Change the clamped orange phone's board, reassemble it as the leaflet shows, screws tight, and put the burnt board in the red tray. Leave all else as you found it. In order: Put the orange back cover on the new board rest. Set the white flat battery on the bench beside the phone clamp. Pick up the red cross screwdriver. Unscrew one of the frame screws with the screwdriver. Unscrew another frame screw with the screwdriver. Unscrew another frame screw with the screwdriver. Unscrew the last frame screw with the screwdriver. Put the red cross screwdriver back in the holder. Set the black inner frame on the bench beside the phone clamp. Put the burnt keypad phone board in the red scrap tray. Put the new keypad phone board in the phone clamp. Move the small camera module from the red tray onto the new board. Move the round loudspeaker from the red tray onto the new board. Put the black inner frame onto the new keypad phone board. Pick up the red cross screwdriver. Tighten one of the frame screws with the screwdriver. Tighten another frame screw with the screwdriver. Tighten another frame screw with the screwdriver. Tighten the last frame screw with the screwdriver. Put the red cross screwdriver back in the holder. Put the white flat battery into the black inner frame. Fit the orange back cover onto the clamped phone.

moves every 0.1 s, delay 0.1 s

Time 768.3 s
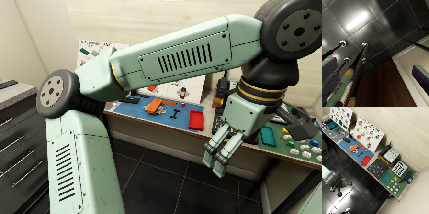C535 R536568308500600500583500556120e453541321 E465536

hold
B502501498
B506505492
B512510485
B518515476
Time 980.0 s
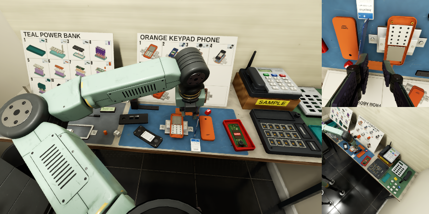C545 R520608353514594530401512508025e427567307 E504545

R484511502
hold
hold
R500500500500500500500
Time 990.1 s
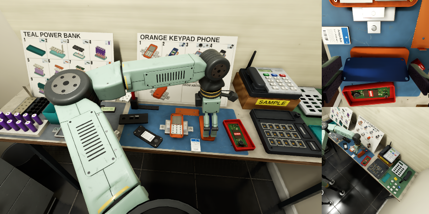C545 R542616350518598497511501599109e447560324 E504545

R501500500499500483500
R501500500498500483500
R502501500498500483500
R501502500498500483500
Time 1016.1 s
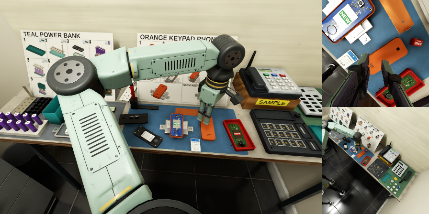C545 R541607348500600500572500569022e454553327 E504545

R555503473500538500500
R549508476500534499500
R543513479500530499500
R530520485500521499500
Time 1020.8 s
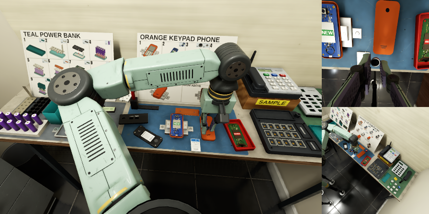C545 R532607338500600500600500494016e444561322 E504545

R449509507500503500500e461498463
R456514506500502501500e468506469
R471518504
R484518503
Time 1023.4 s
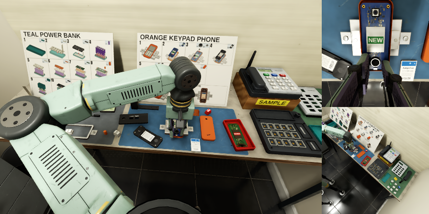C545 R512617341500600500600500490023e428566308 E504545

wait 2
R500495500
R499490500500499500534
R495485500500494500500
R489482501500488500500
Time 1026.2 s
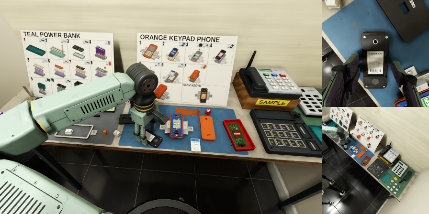C545 R485623342501600500558500581057e414564285 E504545

R500504500
hold
hold
hold
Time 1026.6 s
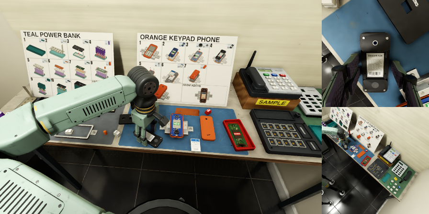C545 R485625342500600500558500581057e415564285 E504545

R500500500500500500478
hold
hold
hold
hold
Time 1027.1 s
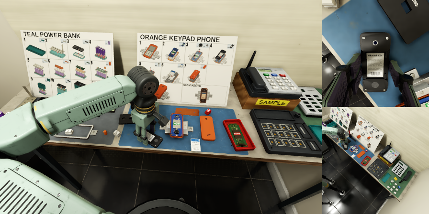C545 R485624342500600500558500581048e414564285 E504545

hold
hold
hold
R500496500
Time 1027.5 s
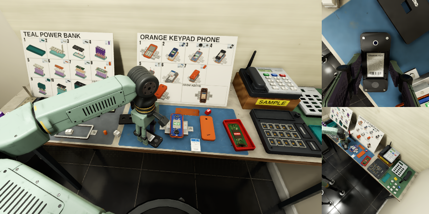C545 R485624342500600500558500581048e414564285 E504545

R500490500
R500481500
R500474501
R505472502500505500500
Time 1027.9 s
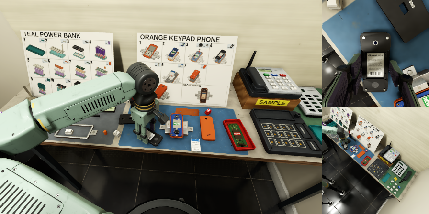C545 R485620342500600500558500581047e415562285 E504545

R512475504500512500500
R521482507500522500500
R529489511500531500500
R535495513499537500500
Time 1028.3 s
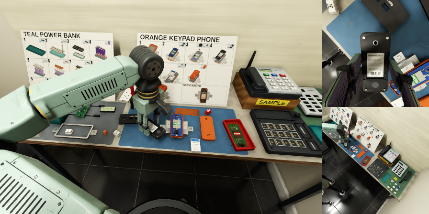C545 R489610344500600500571500570047e418558289 E504545

R537498513500539500500
R536502512500538499500
R534506512500536499500
R528512510500529500500
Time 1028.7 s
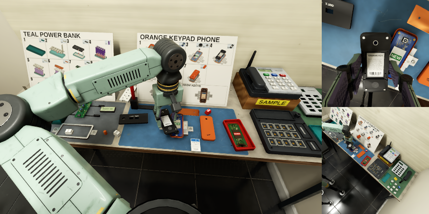C545 R504609349500600500597500523047e426560305 E504545

R520515507501521500500
R510514503501511499500
R503510501
R500505500
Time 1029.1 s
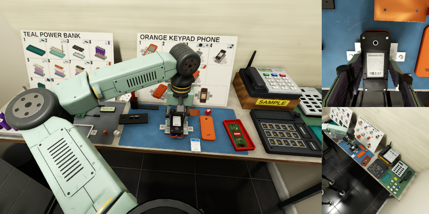C545 R513614352500600500600500491047e432564313 E504545

R500502500
hold
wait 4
R500501500
hold
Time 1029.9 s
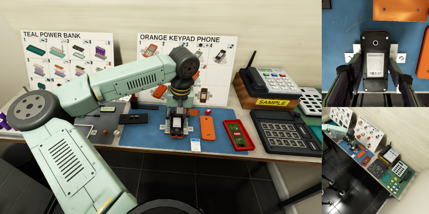C545 R513616352500600500600500491047e432565313 E504545

R500502500
R500503500
R500503500
R500503500
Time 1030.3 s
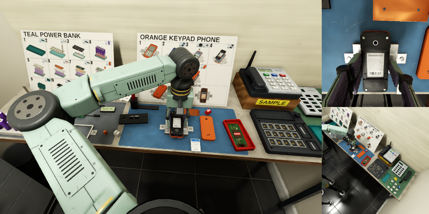C545 R513616352500600500600499491047e432566313 E504545

hold
hold
hold
hold
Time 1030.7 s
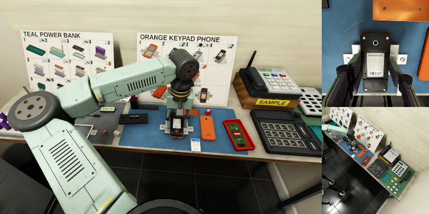C545 R513617352500600500600500491048e432566313 E504545

hold
R500501500
R500502500
R500503500
R500505500
R500507500
R500509500
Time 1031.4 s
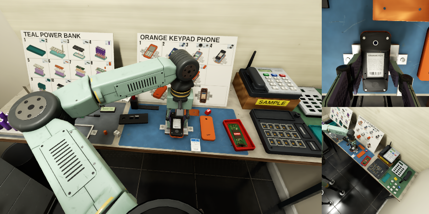C545 R513618352500600500600500491048e432566313 E504545

R500510500
R500511500
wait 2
R500505500
R500501500
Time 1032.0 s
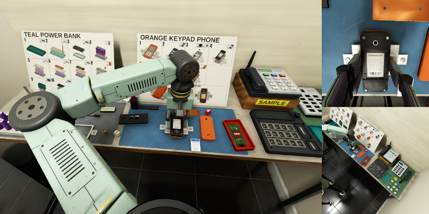C545 R513618352500600500600500491048e432566313 E504545

R500500500
R500500500500500500512
hold
hold
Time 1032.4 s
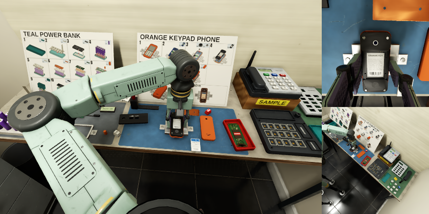C545 R513618352500600500600500491048e432566313 E504545

hold
hold
hold
R500495500
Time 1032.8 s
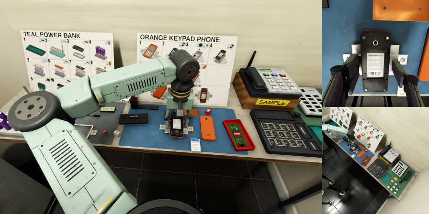C545 R513618352500600500600500491060e432566313 E504545

R499489501500499500476
R493481505500493500500
R486475510500485500500
R475471517500474500500
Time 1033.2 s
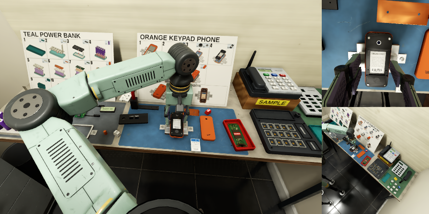C545 R511612353500600500600500497048e432564312 E504545

R466469522500464500500
R461469526500459500500
R461470526500459500500
R462470526500459500500
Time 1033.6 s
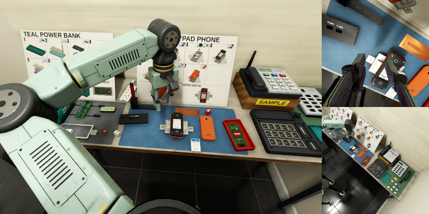C545 R495598364500600500584500554036e429554305 E504545

R462472526500461500500
R463478526500467501500
R464485524500477501500
R466492523500487501500
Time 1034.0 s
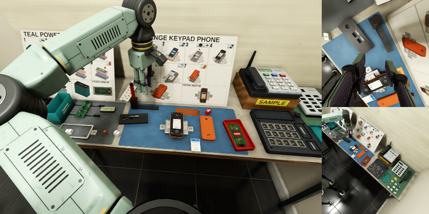C545 R482589373500600500553500585036e429549303 E504545

R468499521
R474506518
R481511514
R489517508
